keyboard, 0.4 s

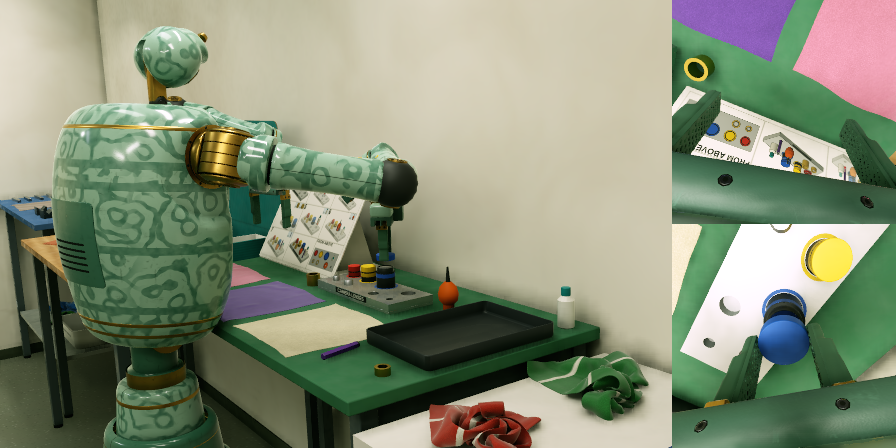R 93 384 1752, 0 100 0, 18 0 98, 43. L -185 332 1975, 1 100 0, -69 1 72, 110. Base. Camera 1336, -1 17 98, 100 5 0

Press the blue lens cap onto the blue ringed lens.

R> a1 f9 w1 x10
